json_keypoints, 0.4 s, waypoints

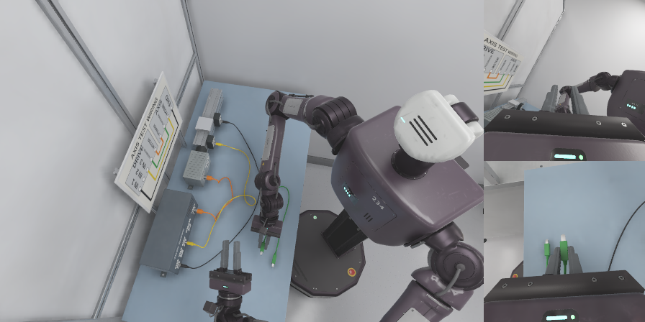R 375 -90 953, 40 43 -81, 73 -68 0, 13. L 492 -81 1290, -48 -81 33, -71 58 40, 24. Base. Camera 510 94 2149, -18 -41 -90, -88 47 -4
{"right": {"points": [327.3, -141.6, 1050.5, 363.0, -78.4, 953.5, 387.2, -100.9, 953.4]}, "left": {"points": [549.3, 16.4, 1250.0, 475.8, -67.8, 1298.9, 507.3, -93.8, 1281.3]}, "base": [0.0, 0.0, 0.000]}

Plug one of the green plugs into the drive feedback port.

{"right": {"points": [316.0, -176.7, 1058.3, 363.6, -109.6, 970.4, 378.4, -123.1, 970.4]}, "left": {"points": [562.1, -9.8, 1202.0, 477.0, -96.0, 1217.4, 511.5, -120.9, 1204.6]}, "base": [0.1, -0.1, 0.000]}
